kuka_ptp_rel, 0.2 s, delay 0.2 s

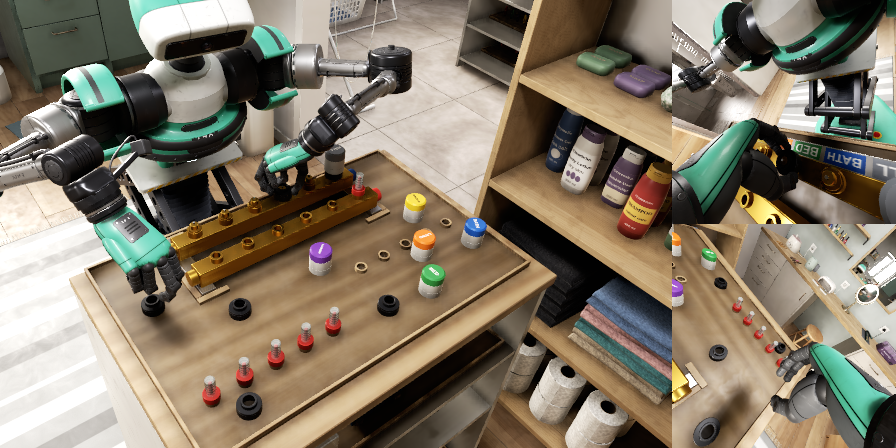R joints 111 67 -66 97 89 -82 11, 581 -299 1023, 0 0 -100, 94 35 0, 28, tips 15 25 124, 24 68 125, 6 68 126, -10 40 66, -21 39 59. L joints 117 43 -87 107 135 -84 -69, 402 52 942, 0 -1 -100, 70 72 0, 33, tips 16 -24 124, 24 -72 125, 6 -72 125, -10 -43 56, -22 -42 51. Torso joints 131. Base. Camera 1216 -487 1707, -57 49 -66, 60 80 6

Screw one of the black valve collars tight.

R: PTP_REL {A1 -0.07, A2 -0.04, A3 -0.06, A4 -0.03, A5 -0.04, A6 0.06, A7 0.01}
R: GRIP(27.3)
L: PTP_REL {A1 -0.17, A2 -5.68, A3 0.02, A4 -3.30, A5 -1.40, A6 -8.83, A7 -13.13}
L: GRIP(17.8)
